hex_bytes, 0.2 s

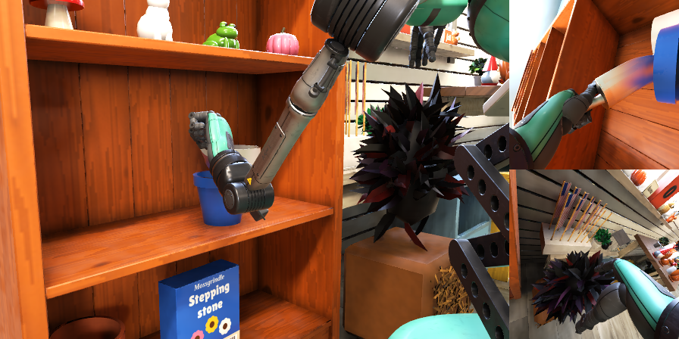R 409 -109 1080, 0 100 0, 1 0 100, 96, tips 15 -12 123, 21 106 124, 4 106 125, -13 107 122, -28 104 102. L -136 55 825, -87 -8 49, -37 76 -53, 0, tips 64 -96 79, 22 -37 60, 5 -41 66, -12 -41 59, -29 -45 51. Camera 660, 0 15 99, 100 1 0

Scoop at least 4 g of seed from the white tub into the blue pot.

8008008008008008000008008008008008008008008008008008008008008008007E57627AC921753920FFF800800800800800800800800800800800800800800800
